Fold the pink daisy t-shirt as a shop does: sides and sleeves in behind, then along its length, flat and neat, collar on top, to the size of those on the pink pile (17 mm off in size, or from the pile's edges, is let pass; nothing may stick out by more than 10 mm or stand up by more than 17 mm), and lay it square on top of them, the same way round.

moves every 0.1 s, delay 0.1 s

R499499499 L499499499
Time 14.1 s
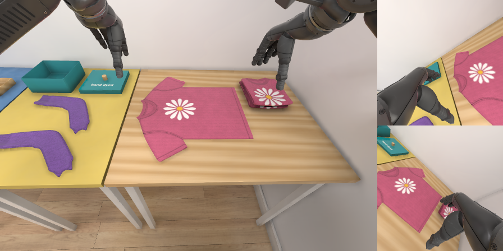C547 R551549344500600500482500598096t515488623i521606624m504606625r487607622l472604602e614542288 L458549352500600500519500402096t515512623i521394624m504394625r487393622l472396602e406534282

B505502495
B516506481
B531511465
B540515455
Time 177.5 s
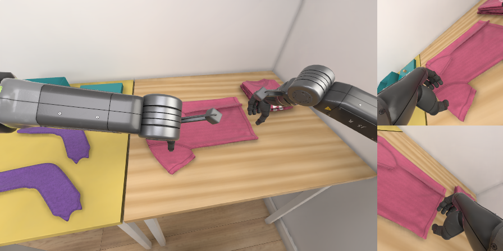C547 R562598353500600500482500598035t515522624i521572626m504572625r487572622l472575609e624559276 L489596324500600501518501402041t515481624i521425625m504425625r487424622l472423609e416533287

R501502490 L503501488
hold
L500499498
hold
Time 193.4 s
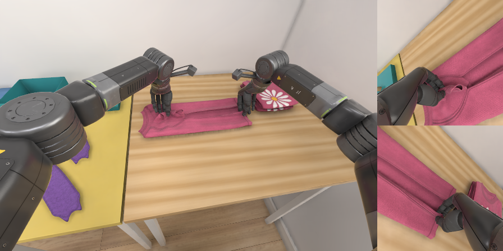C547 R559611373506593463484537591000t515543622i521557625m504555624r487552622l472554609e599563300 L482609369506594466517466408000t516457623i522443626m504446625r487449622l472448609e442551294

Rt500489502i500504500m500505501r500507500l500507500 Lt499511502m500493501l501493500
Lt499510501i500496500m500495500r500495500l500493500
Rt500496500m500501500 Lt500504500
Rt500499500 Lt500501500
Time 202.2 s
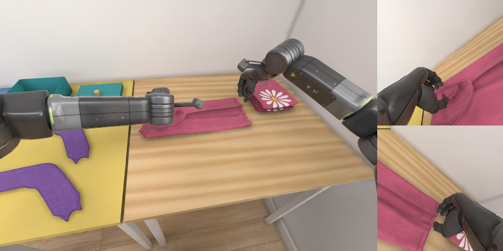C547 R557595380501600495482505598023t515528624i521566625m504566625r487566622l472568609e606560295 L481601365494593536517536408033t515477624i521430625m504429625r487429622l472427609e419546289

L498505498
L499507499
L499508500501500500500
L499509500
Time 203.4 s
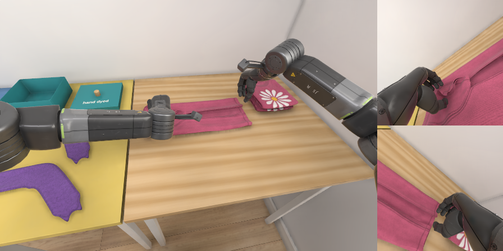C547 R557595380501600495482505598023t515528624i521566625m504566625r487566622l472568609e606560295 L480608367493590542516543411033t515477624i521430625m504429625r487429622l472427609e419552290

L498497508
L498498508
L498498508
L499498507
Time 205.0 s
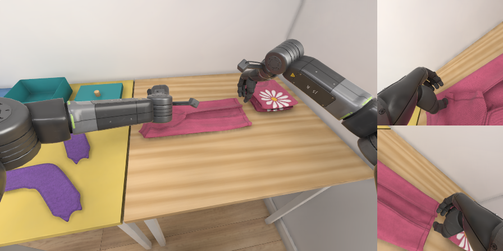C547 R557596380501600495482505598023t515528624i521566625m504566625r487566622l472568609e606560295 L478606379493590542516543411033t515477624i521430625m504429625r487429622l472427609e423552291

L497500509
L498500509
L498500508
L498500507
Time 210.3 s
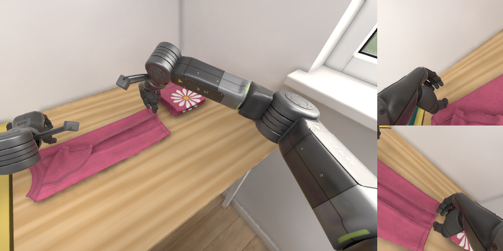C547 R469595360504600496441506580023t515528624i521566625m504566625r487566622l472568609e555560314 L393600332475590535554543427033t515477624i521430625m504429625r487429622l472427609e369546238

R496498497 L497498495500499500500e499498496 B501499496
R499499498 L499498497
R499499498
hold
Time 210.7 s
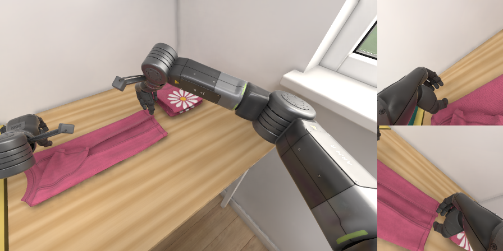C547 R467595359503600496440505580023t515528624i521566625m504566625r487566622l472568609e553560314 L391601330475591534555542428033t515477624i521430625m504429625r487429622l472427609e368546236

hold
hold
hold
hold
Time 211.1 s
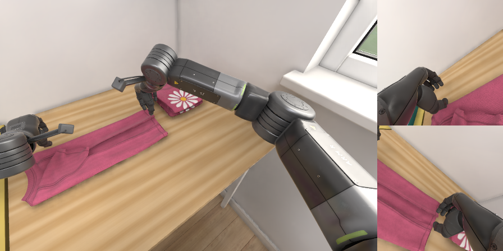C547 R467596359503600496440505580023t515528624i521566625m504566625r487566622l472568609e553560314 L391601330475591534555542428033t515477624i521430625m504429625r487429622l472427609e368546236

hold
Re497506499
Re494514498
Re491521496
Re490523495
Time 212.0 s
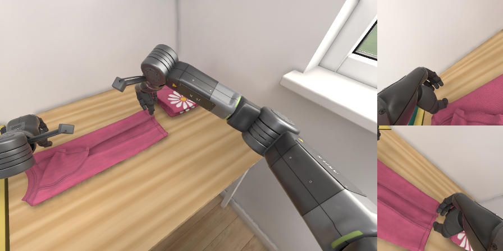C547 R467596359503600496440505580023t515528624i521566625m504566625r487566622l472568609e550570312 L391601330475591534555542428033t515477624i521430625m504429625r487429622l472427609e368546236

R503499497501500501500t500498500i500501500m500502500r500502500l501502500 L506496503499500499500t500497500i500502500m500502500r500503500l500503500
R505499495e509500501 L510494508497501498500i500501500m500500501
R507500493502500501500t500499500i500501500l500501500e513499501 L515492513496502497500t501491499i500503500m500502500
R508500493502500501500e514498501 L516492514495502497500t500501500i500499500m499500500
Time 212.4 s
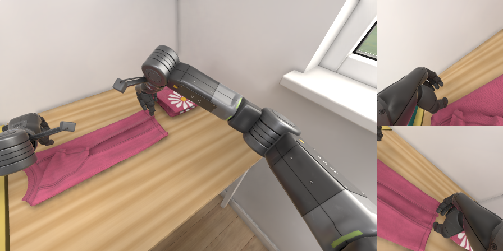C547 R468596358503600497440504580025t515527624i521567625m504567625r487567622l473570609e551570312 L393600331476591533555540427030t515475624i521431625m504430625r487431622l472429609e369545238

R508500491502500502500e514501500 L519491515495502497500t500494498i500503499m500503499
R509501491502500502500 L520491516495501497500t500502500i500501500m500502500
R509501491502500502500 L522491518494502496500t500496500i500502500
R510502491502500502500 L523492519494502496500t501490498i500505499m500502499
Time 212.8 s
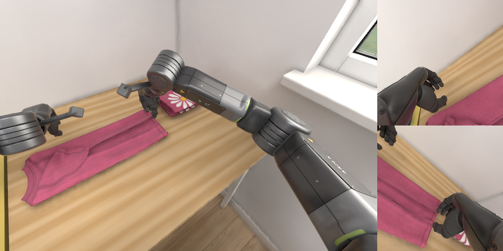C547 R470596355501600500440501580026t515526624i521567625m504568625r487568622l472570609e557570312 L400598337481594527555533423023t515471623i521433625m504432625r487432622l472430609e372542246

R509502491503500502500 L525494520493503496500t501483495i500508498m500504498
R509503490503500502500 L526495521493503496500t499506501i500498501m500500501e518492528
R509502491502500502500 L528497522493503495500t499512503i500495502m500499501e520491528
R509502492502500502500 L529497522493503495500m500498501
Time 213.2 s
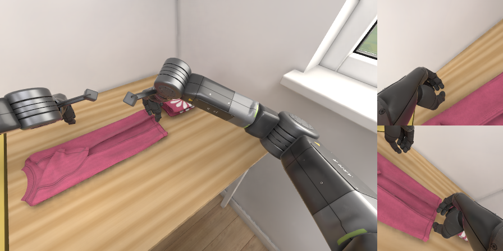C547 R473597352498600503440496580026t515526624i521567625m504568625r487568622l472570609e562573311 L409596344487597518554522419010t516461621i521438624m504435624r487432622l472430609e377540255

R508502492 L531498522492504495500
R507504492501500501500 L531500522491505495500
R506504494501500501500 L532500522491505495500
R506504495502500501500 L532500522492505495500
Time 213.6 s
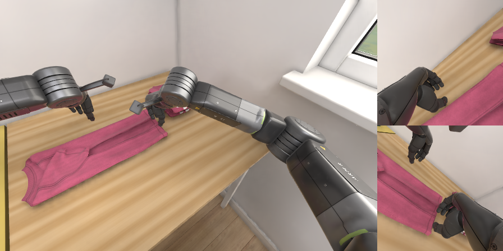C547 R476599349496600505440494580026t515526624i521567625m504568625r487568622l472570609e566575310 L420596353495600508551510414026t515474624i521433626m504433625r487432622l472430609e386538266

R506505494 L532500522493504495500e529499526
R506504494501500501500 L531500521493503496500
R505504495 L530500520495503497500
R505505496501500501500 L530501519496503498500
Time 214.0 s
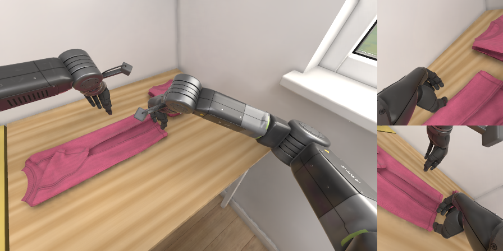C547 R478601347495600507440491579026t515526624i521567625m504568625r487568622l472570609e570577308 L432597361501600497546497411026t515474624i521433626m504433625r487432622l472430609e397538276

R504505496 L528504518498502499500
R503505496 L528506517498501499500
R503504497 L526510515
R502505497 L524512514499500499500
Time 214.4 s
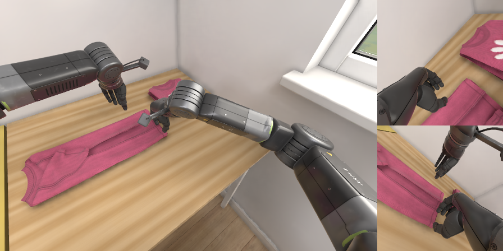C547 R479604346494600508440490579026t515526624i521567625m504568625r487568622l472570609e572579307 L443598369503600492543492410026t515474624i521433626m504433625r487432622l472430609e408540284

R502504498 L521513513
R502503498501500500500 L520512512499501500500
R501503498 L518511511500501500500
R501503498 L516510509e523506508
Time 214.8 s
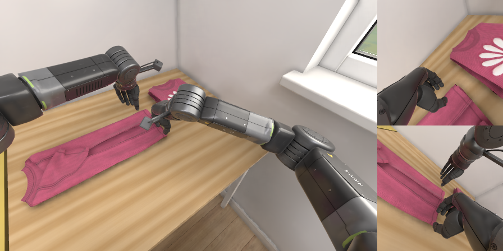C547 R480606346494599508440490579026t515526624i521567625m504568625r487568622l472570609e573580307 L452604374504599491543490410026t515474624i521433626m504433625r487432622l472430609e418545289

L509506505
hold
hold
hold
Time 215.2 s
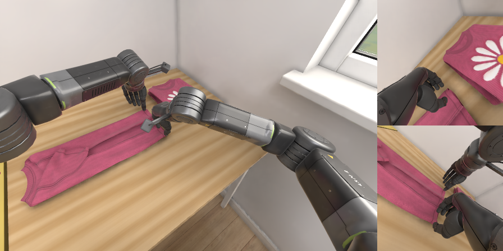C547 R480607345494599509440490579026t515526624i521567625m504568625r487568622l472570609e573580306 L456607377504599491542490410026t515474624i521433626m504433625r487432622l472430609e424546291

R499501500 L499501499
R499504500 L499504499
R499508499 L499507498
R500509499500500501500 L499509498
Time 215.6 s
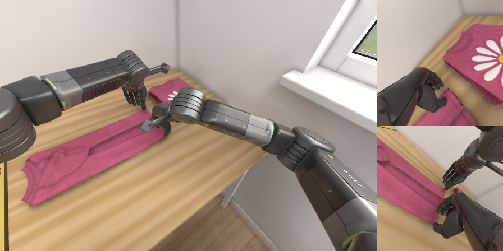C547 R480607346494599509440490579026t515526624i521567625m504568625r487568622l472570609e573581306 L456607377504599491542490410026t515474624i521433626m504433625r487432622l472430609e424546291

R500510499 L499509498
R500509500 L499509498
R499508500 L499508498
R499506500 L499507498
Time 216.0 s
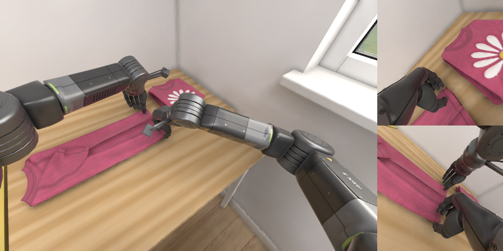C547 R480611346493599508440489579026t515526624i521567625m504568625r487568622l472570609e574583305 L456611377504599491542490410026t515474624i521433626m504433625r487432622l472430609e424548291

hold
R500501499
hold
hold
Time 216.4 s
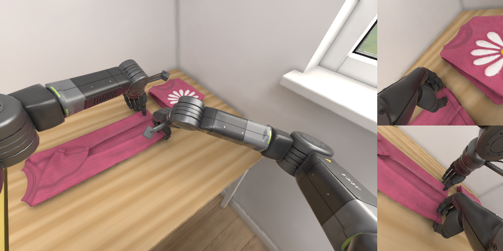C547 R480613346493599509440489579026t515526624i521567625m504568625r487568622l472570609e573584305 L456613377504599491542490410026t515474624i521433626m504433625r487432622l472430609e423550291

hold
hold
R501499499
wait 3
L500499499
R500500499 L500500499
R500501499 L500501499
R500502499 L500502498
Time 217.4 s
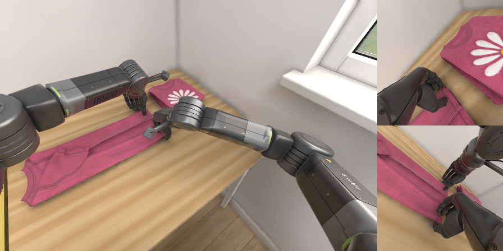C547 R480613346493599509440489579026t515526624i521567625m504568625r487568622l472570609e574584305 L456613377504599491542490410026t515474624i521433626m504433625r487432622l472430609e423550291

L500502498
R500502499
Rm500499500
hold
Rt500499501m499499500
hold
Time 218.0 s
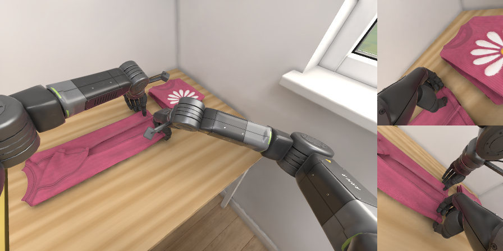C547 R480614346493599509440489579025t515527624i521567625m504567625r487568622l472570609e574584305 L456614377504600491543490410026t515474624i521433626m504433625r487432622l472430609e423550291

hold
Li500500499
L500502498
hold
R500502500499500499500m501500500 L500502498501500500500i500501500
R500501500t500501500i500498500m501498500r500498500l500498500 L500502498502500501500t500498500i500500501m500502500r500502500l500502500
R500501500499500499500t501507499r500494500l500494500 L500501498i500499500m500500501r500505500l500505500
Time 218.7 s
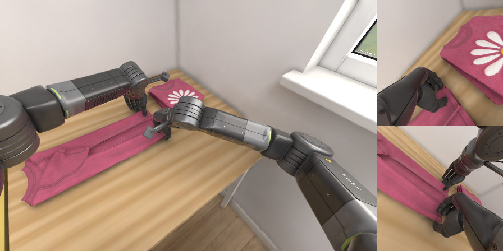C547 R480614346494600508440490579025t515527625i521567625m504567625r487568622l472569609e573584305 L456614377504600492543491410026t515474624i521432625m504433625r487432622l472430609e423550291

R500501499t501514496i500495499m500497499 Lt501491498i500502500m500502500
Rt501517495i500493498m500496499r500495500 Lt501484496i500506499m500504499l500504500
Rt500509497i500495498l500498500 Lt502480494i500509498m500505498
Rt500500501i500499500m500499500 Lm500504498r500502500
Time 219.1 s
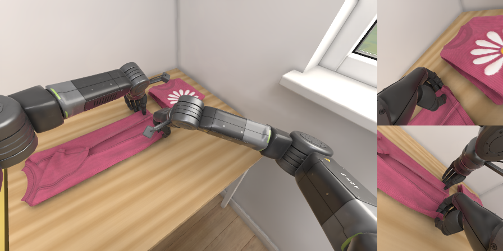C547 R480614346494600507440491579007t516541621i521561624m504564624r487561622l472564609e573583305 L456614377503600493543492410013t515464622i521436624m504436625r487437622l472435609e423550291

R500501499t500495502i500501501 Lt501495499m500502500r500503500l500502500
Rt499494502r500499500l500499500 L500500499t500503502i500500501
Rr500498500l500498500 Lt499506502i500499501m500500501r500502500l500502500
Rt499497501i500502501 L500501499t499506503i500498501r500502500l500502500
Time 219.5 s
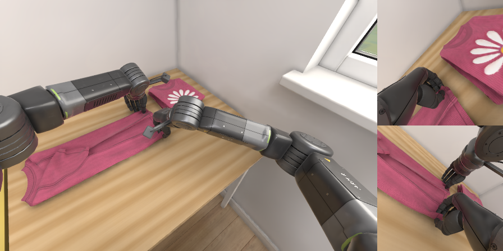C547 R480614346494600507440491579011t516536623i521561624m504563624r487560622l472562609e573583305 L456614377503600493543492410003t516457621i521440624m504439624r487439622l472437609e423550291

Rt500497501m500500501 Lt499506502r500502500l500502500
R500501499 L500502499t499505502
hold
R500502499t500499500r500501500l501501500 Lt500506502r500499500l500499500
Ri500499500m500498500r500503500l501503500 Lt499507502i500499501m500500501r500497500l501497500
Rt500503500m500499500r500499500l500499500 Lt500503501r500501500l501500500
Rt501511497i500496498m500498499 L501502498t500497500i500502500m500501500l500502500
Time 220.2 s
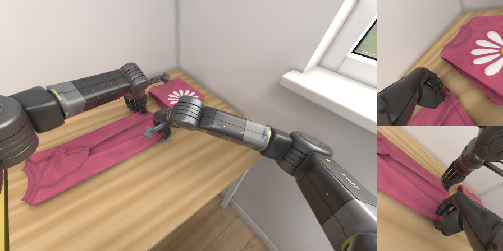C547 R480614346494600508440490579014t515533624i521562625m504563625r487560622l473562609e573584305 L455614377503600493543493410007t516461623i521439624m504438625r487440622l472438609e423550291

R500501499t502518494i500492497m500496498 Lt501491498i500504499m500503499
Rt501516494i500492498m500496499 L500502498t501490497i500505499m500504499l500502500
R500501499t501510496 L500501499t502487495i499507498m500505498r500501500l500502500
Lr500502500
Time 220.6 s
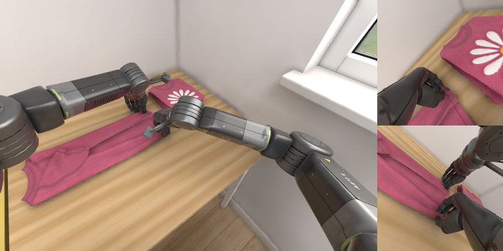C547 R480614346494600507440491579002t516543621i521559624m504561624r487558622l472560609e573584305 L456614377503600493543492410001t516457622i521441624m504441625r487442622l472440609e423550291

Rt501510496i499492497m500497499r500499500l500499500 Lt501489496i499507498
Rm500496499 Ll500501500
Rr500499500 L499501499t502488495m501504499
Lr500501500l500501500
Rl500499500
Rr500499500 Li500508497
Lt502487495m500504498l500501500
R500502499
hold
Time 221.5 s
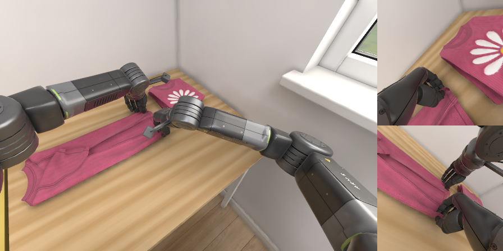C547 R480614346494600507440490579002t516543621i520559624m504560624r487556622l472558609e573584305 L456614377503600493543492410000t516456622i521442625m504442625r487445622l472444609e423550291

Lr500501500
Lm500505498
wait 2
R498498497 L497498497
R496494495 L495494496
R494490494500499500500 L492489495499500500500
R493487493501499500500 L492486494
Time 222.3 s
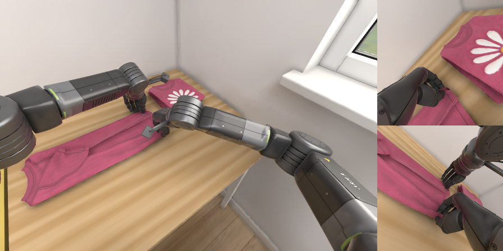C547 R479613346494600507440491579001t516543621i520559624m504560624r487556622l472558609e572583305 L455614376503600493543492410000t516456622i521441625m504443624r488446622l472444609e421550290

R492485493 L492484493
R491485492 L491484492
R490484492 L490484492
R489483491 L489485491
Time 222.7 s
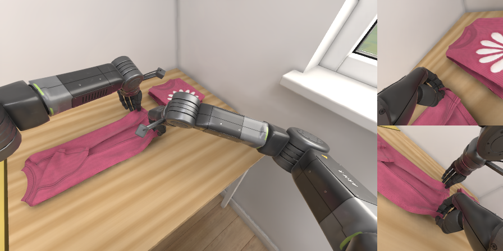C547 R476609343494600508439490579001t516543621i520559624m504559624r487556622l472558609e570581307 L452608374503600492542492410000t516456622i521441625m504444624r488446622l472444609e417547289

R489483491 L489484491
R488484490 L488483489
R487483489 L487482489
R486482488 L486482489
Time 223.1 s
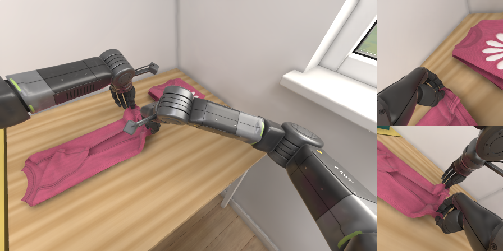C547 R473603340494600508439490579001t516543621i520559624m504559624r487556622l472558609e566578309 L448603371503600492543492410000t516456622i521441625m504444624r488446622l472444609e412543286

R485481488 L486481488e486487491
R486481488 L486481488
R486480488 L485479488
R485479488t501511496e481492503 L485480487
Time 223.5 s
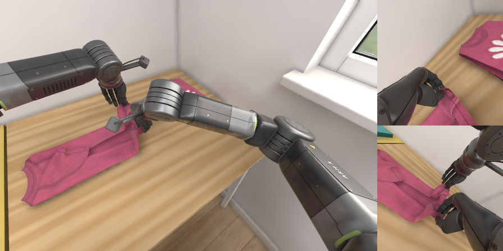C547 R466596336494600508439490579001t516543621i520559624m504559624r487556622l472558609e560575310 L442596366503600492543492410000t516456622i521441625m504444624r488446622l472444609e405539282

R485479488 L485479487
R485479487i500491497m500497499 L485479487
R485478487e484481504 L485478488
R485478487500499500500e485476504 L485479487
